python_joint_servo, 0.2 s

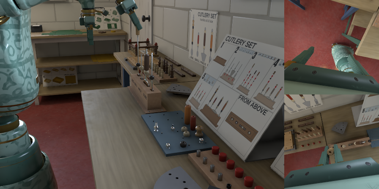R joints 115 3 -97 79 110 -97 -72, 570 46 280, 46 0 -89, 0 -100 0, 16. L joints 134 69 -127 127 -111 96 -156, 387 317 190, 0 0 -100, 0 -100 0, 110. Torso joints 302. Base. Camera 295 -1134 402, 22 92 -33, 97 -24 -1
right.servo_j([2.014, 0.044, -1.687, 1.384, 1.925, -1.698, -1.263])
right.gripper.move(0.016)
left.servo_j([2.346, 1.209, -2.225, 2.210, -1.945, 1.676, -2.728])
left.gripper.move(0.110)
torso.move(0.302)
base.move(0.000, 0.000, 0.000)

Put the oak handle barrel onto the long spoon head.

right.servo_j([2.009, 0.044, -1.690, 1.388, 1.918, -1.694, -1.259])
right.gripper.move(0.000)
